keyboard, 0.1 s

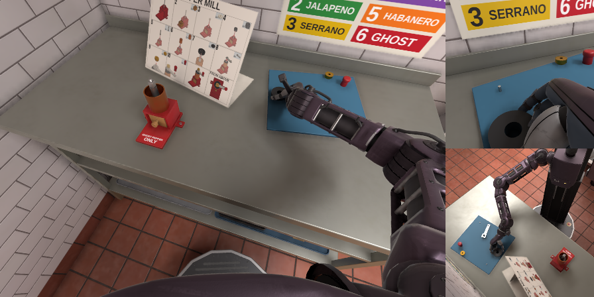R 199 491 546, -44 70 57, 79 0 61, 37, tips 13 4 105, 13 72 105, 6 36 63, -8 34 55, -18 33 50. Base. Head -2 57. Camera 513, 0 84 54, 100 0 0

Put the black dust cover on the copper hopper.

> x17 thumb 0 4 0 index 0 -3 0 middle 0 0 -1 ring 0 0 -1
